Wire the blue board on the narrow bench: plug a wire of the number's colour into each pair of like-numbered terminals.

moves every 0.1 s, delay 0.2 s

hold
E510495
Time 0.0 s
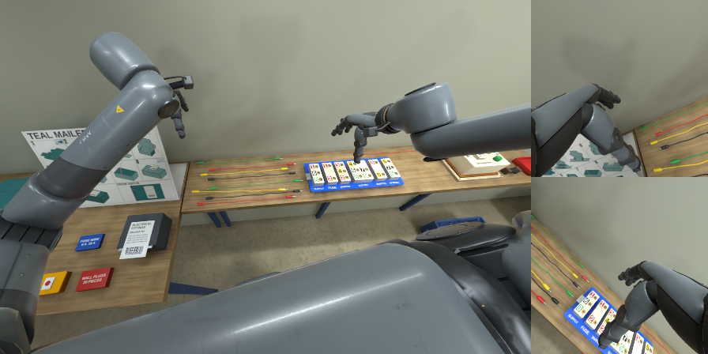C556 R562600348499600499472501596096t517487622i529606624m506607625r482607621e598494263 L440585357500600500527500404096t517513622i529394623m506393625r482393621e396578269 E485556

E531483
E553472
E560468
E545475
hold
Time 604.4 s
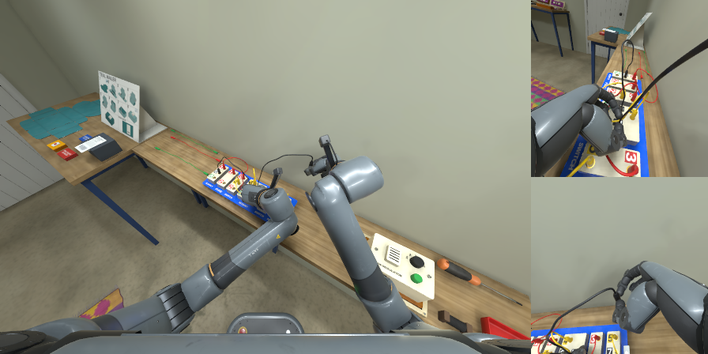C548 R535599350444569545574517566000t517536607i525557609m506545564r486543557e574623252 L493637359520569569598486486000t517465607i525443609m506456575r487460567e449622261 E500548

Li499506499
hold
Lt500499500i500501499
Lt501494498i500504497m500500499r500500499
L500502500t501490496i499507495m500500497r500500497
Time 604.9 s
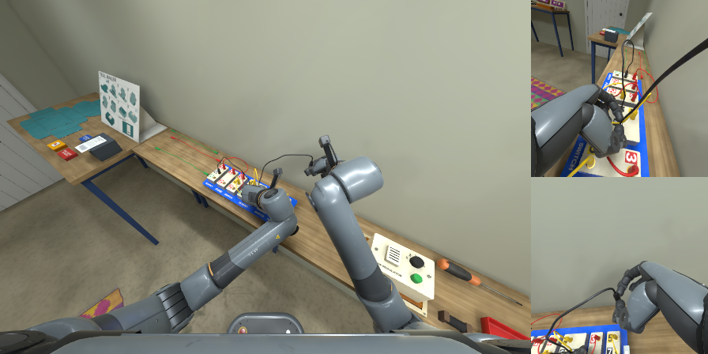C548 R535599350444569545574517566000t517536607i525557609m506545564r486543557e574623252 L493637359520569569598486486000t517467608i524449610m506456575r487460567e449622261 E500548

L500503500t501492497i499506496
L500505500t502492497i500507496m500500497r500500497
L499508500t502491497i500508495m500500497r500500497
L499510500t502490496i499509494m500500497r500500497
L499513501t502489496i499510494m500500497r500500497
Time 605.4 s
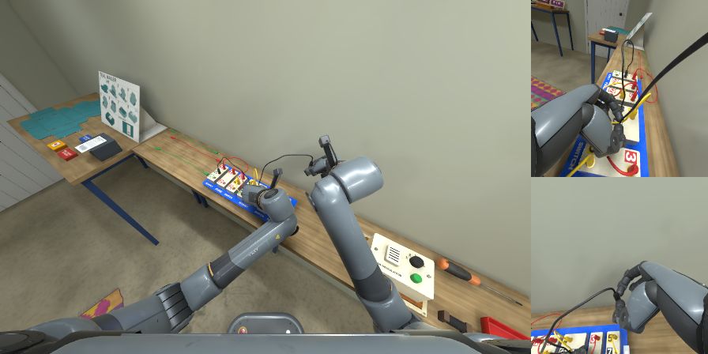C548 R535599350444569545574516566000t517536607i525557609m506545564r486543557e574623252 L493637359520569569598485486000t516466607i524449609m506456572r487460564e449622261 E500548

Lt502488495i499511493m500500497r500500497
Lm500500497
Lm500500497r500499498
Lm500500497r500499498
hold
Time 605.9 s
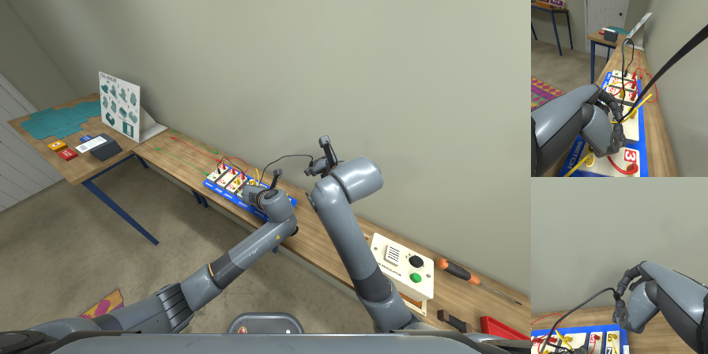C548 R535599350444569545574516566000t517536607i525557609m506545564r486543557e574623253 L494637360521568570598485486000t517465606i524450609m506456566r487459559e449622261 E500548

L499513501
L499515502m500499499r500499499
L499516502
L499518503
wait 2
L499515500
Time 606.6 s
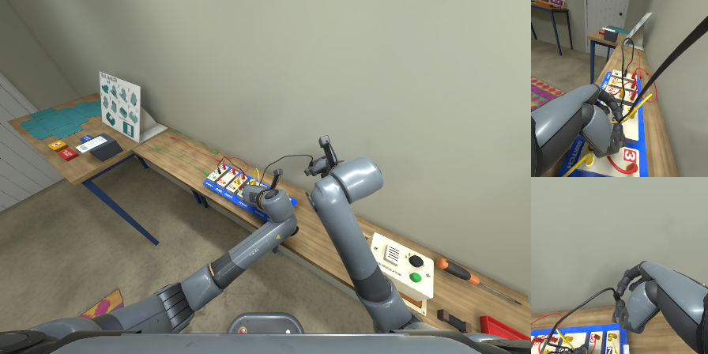C548 R535599350444569546574516566000t517536607i525557609m506545564r486543557e574623253 L494638361521568570598485486000t516465606i524451607m506455564r486458556e449622262 E500548

hold
hold
L499517501
L499518502
L499519502
L499521502
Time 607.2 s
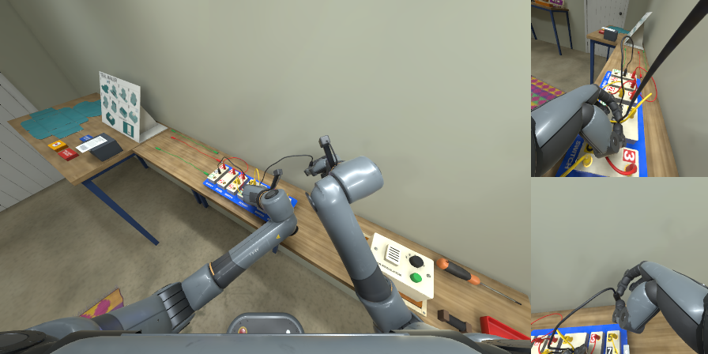C548 R535599350444569546574516566000t517536607i525557609m506545564r486543557e574623253 L494638361521568570598485486000t516466606i524451606m506455564r486458556e449622262 E500548

Li500508497r500499500
hold
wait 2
L498520502
L498521502
L498521502
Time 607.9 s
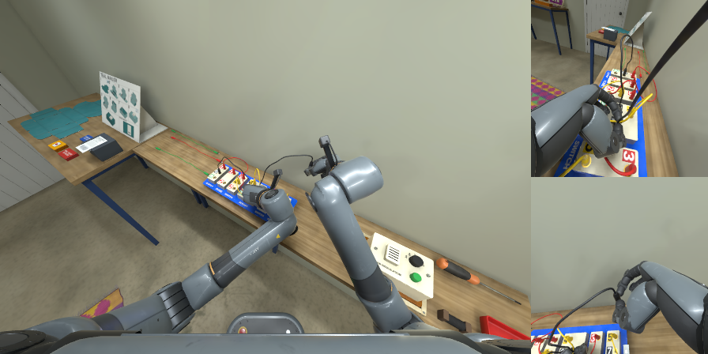C548 R535599350444569546574516566000t517536607i525557609m506545564r486543557e574623253 L494639361521568570598485486000t516466606i524451605m506455564r486457556e449622262 E500548

L498522502
hold
hold
hold
hold
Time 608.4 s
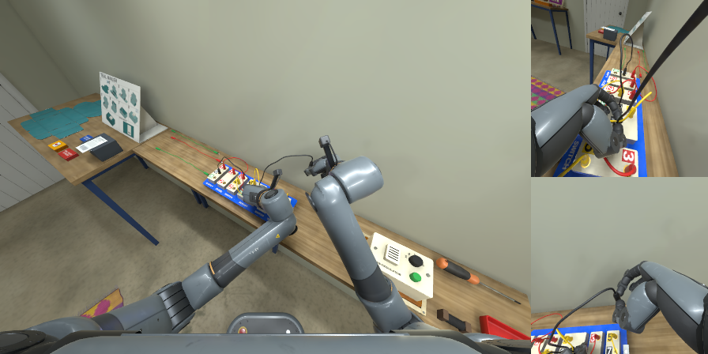C548 R535598350444569546574516566000t517536607i525557609m506545564r486543557e574623253 L494639362521568570598485486000t517466606i524451604m506455564r486457556e449622263 E500548

L498514502t501489497i499505499m500500501r500501501
L498502500t500497500i500498501m500501505r500502504
L498492499t499504501i501489501m500502508r500501506
L498489498t499506502i501487502m500500506r500500507
L498489495t500507501i501488501m500500506r500500506
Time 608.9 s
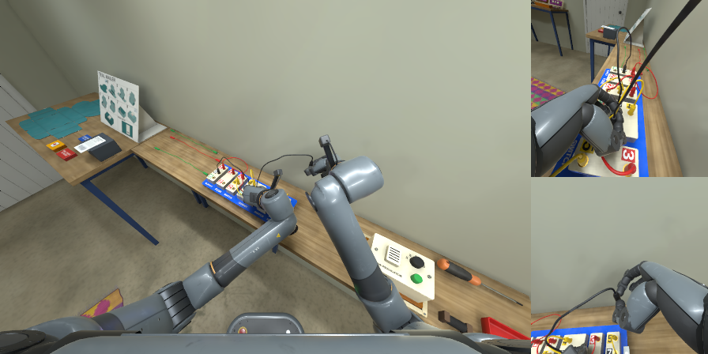C548 R535599349444569545574517566000t517536607i525557609m506545564r486543557e573623252 L494641361520570568598486486000t518463606i524450607m506456567r487459559e449622261 E500548

L499492494t500504501i501494501m500500504r500501504e495500499
L500496496i500499500m500500503r500501503
hold
Lt500499500
Lt500495499i500502500
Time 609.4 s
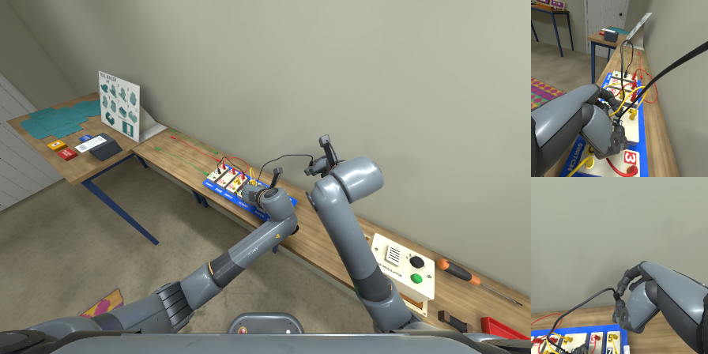C548 R535599350444569545574517566000t517536607i525557609m506545564r486543557e574623252 L493636359520570569598486486006t517470608i525438609m506456574r487459567e449622261 E500548

Lt500494499i500505500
L500501500t500496500
Lt500498500i499505500
Lt500498500i500505500
Lt500497500i500505500
Lt500497500i500505500
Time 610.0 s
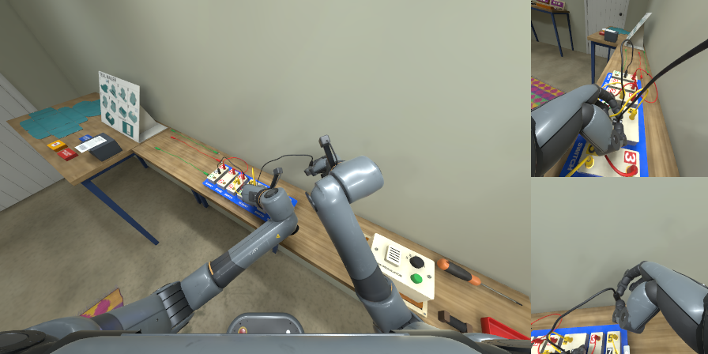C548 R535599350444569545574517566000t517536607i525557609m506545564r486543557e574623252 L493637359520569569598486486000t517464608i525443609m506456575r487459567e449622261 E500548

Lt500501500i499505499
Li499506498
Lt500499499i500501499
Lt501493497i500504497m500500499r500500499
Lt502489495i500507495m500500497r500500497
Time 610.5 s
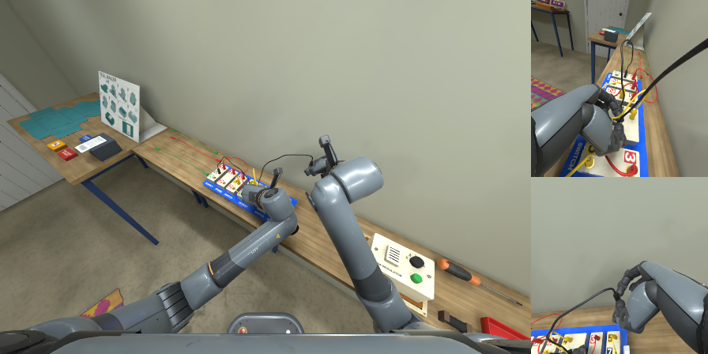C548 R535599350444569545574517566000t517536607i525557609m506545564r486543557e574623252 L493637359520569569598486486000t517465608i524449609m506456575r487459567e449622261 E500548

Lt502487494i499510493
Lm500500497r500500497
L499501500m500500497r500500497
L499502500m500500497r500500497
L499503500m500500497r500500497
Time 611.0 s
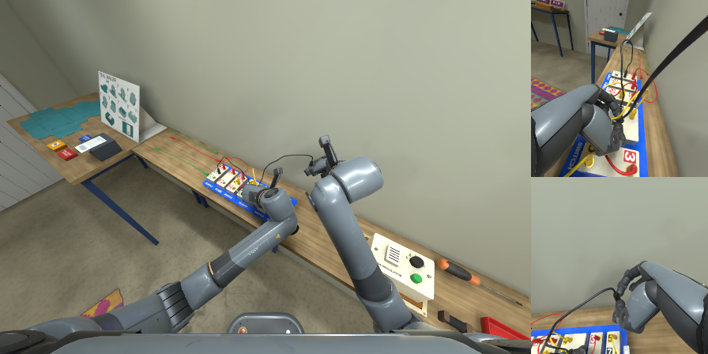C548 R535599350444569545574517566000t517536607i525557609m506545564r486543557e574623252 L494637359520569569598486486000t516463608i524451608m506456572r487459564e449622261 E500548

L499506500m500500497r500500497
L499508500m500500497
L499510500i499508495m500500497r500499497
L499512501m500500497
L498513501
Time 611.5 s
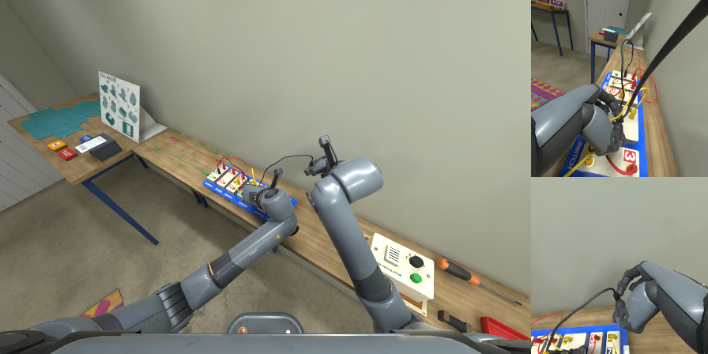C548 R535599350444569545574516566000t517536607i525557609m506545564r486543557e574623253 L494637360520569570598485486000t516463607i524451607m506456567r487459559e449622262 E500548

L498512500m500499499r500499499
hold
hold
L499513500
L499514501
L499516502
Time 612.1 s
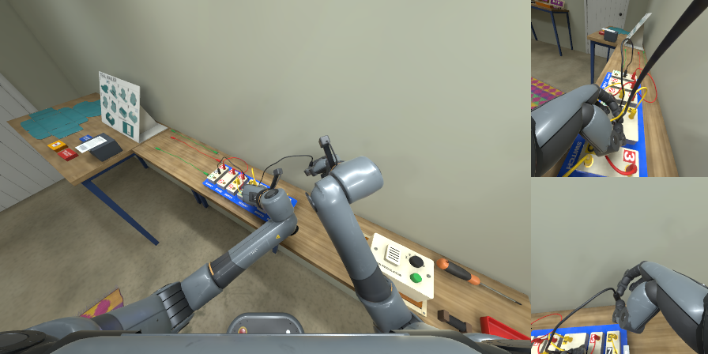C548 R535599350444569545574516566000t517536607i525557609m506545564r486543557e574623253 L494637360520569570598485486000t516464608i524451606m506455564r486458557e449622262 E500548

L499518502
hold
hold
hold
L499518501
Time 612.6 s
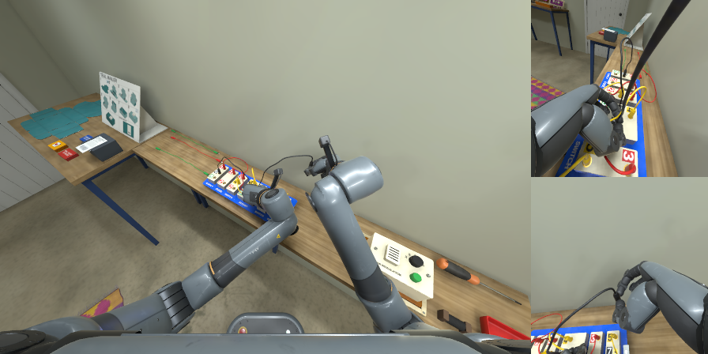C548 R535599350444569546574516566000t517536607i525557609m506545564r486543557e574623253 L494638361520568570598485486000t516464607i524452605m506455564r486457557e449622262 E500548

L499519502
L499520502
L499521502
hold
hold
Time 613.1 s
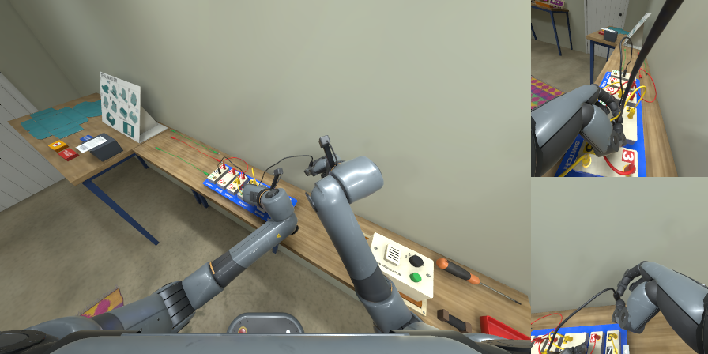C548 R535599350444569546574516566000t517536607i525557609m506545564r486543557e574623253 L494638361520568570598485486000t516464607i524452604m506455564r486457557e449622263 E500548

hold
hold
L500507500i499506500
L500499500t502492497i500501502m500501502r500501502
L500498500t501500498i501492503m500500506r500502506
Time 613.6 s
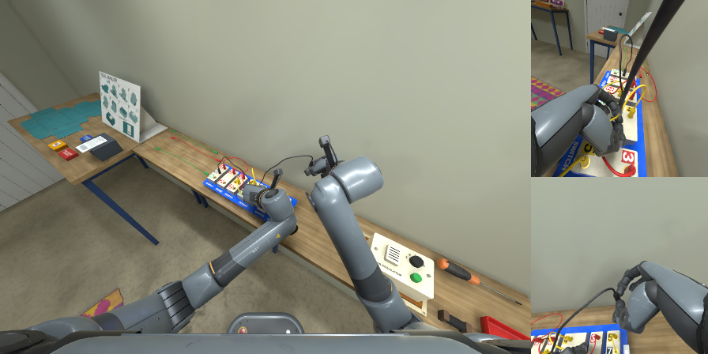C548 R535599350444569546574516566000t517536607i525557609m506545564r486543557e574623253 L494639362520568570598485486000t517464607i524452604m506455564r486457557e449622263 E500548

Lt501506499i501485503m500501510r500502507
L498497495t501508500i501486502m500501508r500501506
L497496491m500500505r500500505
L496493487t500503501
L496489485e492502492
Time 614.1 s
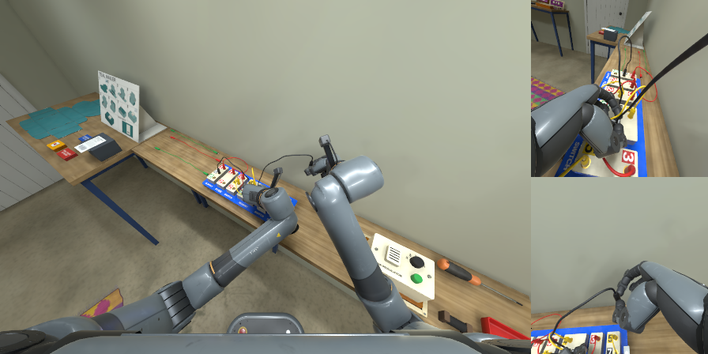C548 R535599350444569545574517566000t517536607i525557609m506545564r486543557e574623252 L494638360520570569598486486003t517468607i525440608m506457573r487460564e449622261 E500548

L496481485e494501495
L496473488i500501500e498501499
L497468490e502500502
L498465492t500499500e504498505
L497464493500501500500e503497507
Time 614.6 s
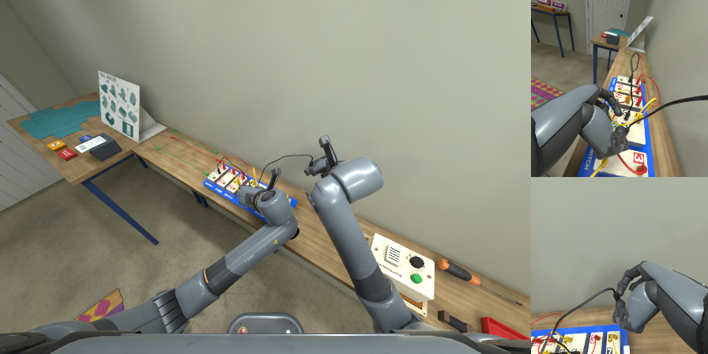C548 R535599350444569545574517566000t517536607i525557609m506545564r486543557e574623252 L491629353520569569598485486008t517471608i525437609m506456575r487460567e447623258 E500548

L494464493500502500500
R497500497500504500500 L487466495500505500500
R493499494500508500500 L481469498500508500500
R489499490500513500500 L473475502499511500500
R485499488500517500500 L468481506499514500500e472499498
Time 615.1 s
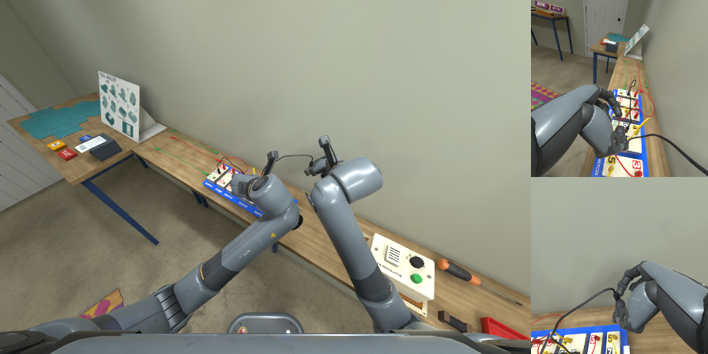C548 R535599349445569546575517564000t517536607i525557609m506545564r486543557e573623252 L488611348523570568597485482006t517470608i525437609m506456575r487460567e447622261 E500548

R482499486500521500500t504513494i499485489 L464487508499516499500e466499493
R480499484499523500500t504515493i499483488 L463491509499517499500
R479500483499524501500t505518491i499481486 L464492510500516499500
R480503484500525501500t505521488i499480484 L466493509500515500500
R480511487500525500500t505524486i499478482e459498496 L471494507500513500500
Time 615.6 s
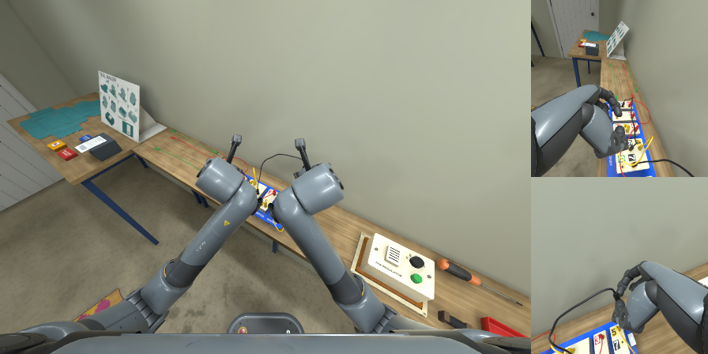C548 R528598343463569562592517536000t518536608i525556609m506545564r486543557e563624255 L472601351540571558589484458006t517470608i525437609m506456575r487460567e433622258 E500548

R483514491500520500500t505526483i498476479e460498488 L477495506500510500500
R490510495499511500500t505524485i499478481e475499490 L486497504500506500500
R497504498t504520488i499481485m500500499r500501499 L496499501
Rt504516491i499484488m500500498r500501498
Rt503512494i499487491
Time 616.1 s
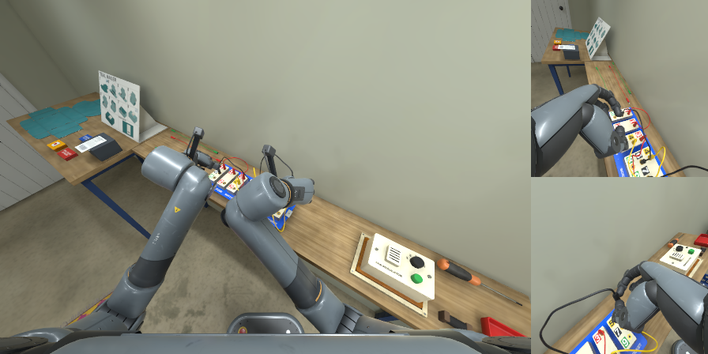C548 R521602337487569571598518500000t518536608i525556609m506545564r486543557e545624253 L459598354552571548578484440006t517470608i525437609m506456575r487460567e424620254 E500548

hold
Rm500500501r500500501
L499501500
R500500500
L500500500
